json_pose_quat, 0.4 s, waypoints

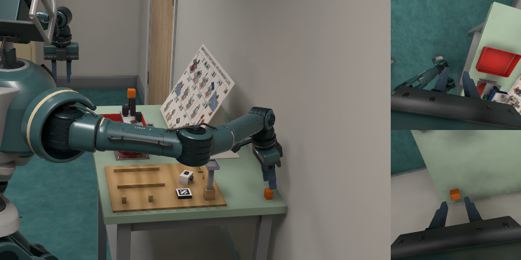R 611 -425 49, 22 -11 -97, 47 88 1, 40. L 364 301 187, -1 -1 -100, 86 -51 0, 32. Base. Camera -681 -1425 930, 64 65 -41, 74 -67 7
{"right": {"position": [0.611, -0.425, 0.049], "rotation": [0.120, 0.243, 0.962, -0.025], "gripper": 0.040}, "left": {"position": [0.364, 0.301, 0.187], "rotation": [0.002, 0.867, 0.497, -0.006], "gripper": 0.032}, "base": [0.000, 0.000, 0.000]}

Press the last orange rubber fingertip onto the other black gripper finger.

{"right": {"position": [0.612, -0.424, 0.040], "rotation": [0.121, 0.241, 0.963, -0.025]}, "left": {"rotation": [0.000, 0.867, 0.498, -0.006]}}
